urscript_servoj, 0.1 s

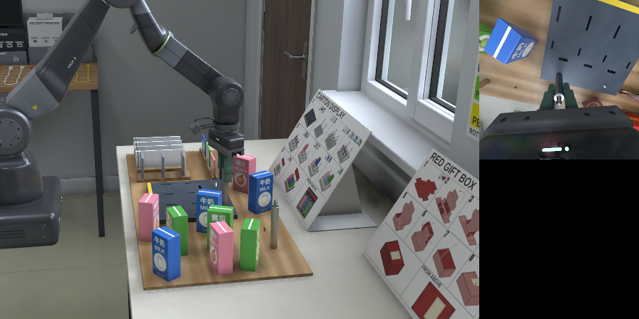R joints -6 47 81 0 51 168, 598 -8 913, 0 0 -100, -32 95 0, 17. Torso joints 493. Base. Camera 285 -1617 1575, 20 92 -35, 98 -20 2
servoj([-0.1062, 0.8274, 1.4179, -0.0016, 0.8968, 2.9237])
rq_move(215)
set_torso([0.493])
set_base([0.000, 0.000, 0.0000])

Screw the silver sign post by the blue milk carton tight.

servoj([-0.1051, 0.8294, 1.4163, -0.0016, 0.8974, 2.9226])
rq_move(192)
set_base([0.000, 0.000, -0.0001])
